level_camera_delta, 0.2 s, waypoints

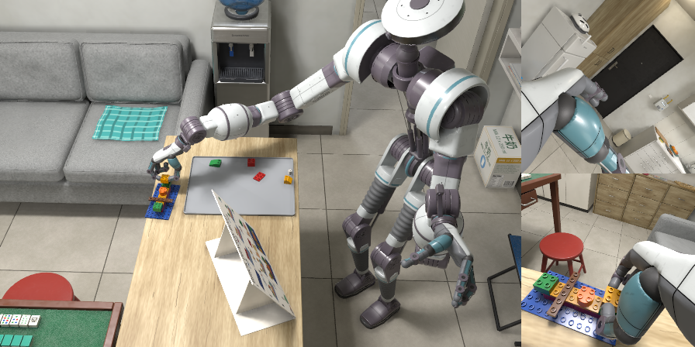R -381 1553 1613, -3 96 -29, -99 1 14, 14, tips 25 34 133, 26 80 135, 9 56 79. L 415 1092 795, -71 16 -69, -70 0 71, 119, tips 21 14 152, 30 -130 154, 6 -130 154. Base. Camera 1616, 0 68 73, 100 0 0

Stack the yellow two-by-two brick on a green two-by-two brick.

R500503499500500501486t501508497i502490495m500500500 L501499500500500500500t500500500i500500500m500500500 B500500500
